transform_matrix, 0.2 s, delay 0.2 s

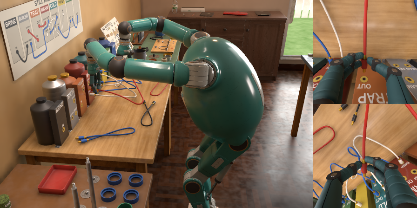R 501 -168 182, 6 3 -100, 61 79 6, 7, tips 0 -15 145, 12 8 146, -12 11 147. L 612 21 142, 2 0 -100, -1 100 0, 7, tips 0 12 144, 12 -11 146, -12 -13 146. Base. Camera 18 1474 821, 16 -88 -45, -98 -17 -2
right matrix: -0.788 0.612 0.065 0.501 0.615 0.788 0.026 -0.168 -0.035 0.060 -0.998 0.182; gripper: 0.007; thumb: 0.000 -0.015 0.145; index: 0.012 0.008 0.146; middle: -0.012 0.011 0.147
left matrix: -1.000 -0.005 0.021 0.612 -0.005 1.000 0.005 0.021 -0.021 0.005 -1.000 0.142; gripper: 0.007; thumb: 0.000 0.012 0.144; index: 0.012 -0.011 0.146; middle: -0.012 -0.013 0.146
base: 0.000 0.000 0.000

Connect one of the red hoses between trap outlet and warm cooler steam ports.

right matrix: -0.912 0.404 0.064 0.536 0.407 0.913 0.036 -0.183 -0.043 0.059 -0.997 0.194; gripper: 0.000; thumb: 0.000 0.009 0.132; index: 0.012 -0.010 0.137; middle: -0.012 -0.009 0.137
left matrix: -1.000 -0.020 0.022 0.616 -0.020 1.000 0.006 0.021 -0.022 0.006 -1.000 0.140; gripper: 0.000; thumb: 0.000 -0.011 0.132; index: 0.012 0.008 0.137; middle: -0.012 0.006 0.137
